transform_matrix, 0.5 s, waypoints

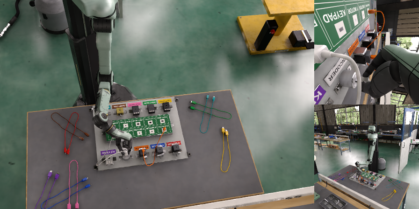R 627 -250 880, 66 -34 -67, 49 87 4, 4, tips 19 39 148, 21 70 150, 8 54 75, -14 51 68. Base. Camera 1191 -663 2754, -33 36 -87, 63 77 8
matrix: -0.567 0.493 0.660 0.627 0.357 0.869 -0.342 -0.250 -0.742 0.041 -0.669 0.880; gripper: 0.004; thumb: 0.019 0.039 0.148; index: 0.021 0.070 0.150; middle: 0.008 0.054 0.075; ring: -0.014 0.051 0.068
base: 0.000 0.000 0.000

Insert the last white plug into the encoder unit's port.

matrix: -0.569 0.493 0.658 0.627 0.357 0.869 -0.342 -0.251 -0.740 0.041 -0.671 0.874; gripper: 0.000; thumb: 0.022 0.057 0.143; index: 0.024 0.052 0.144; middle: 0.008 0.054 0.076
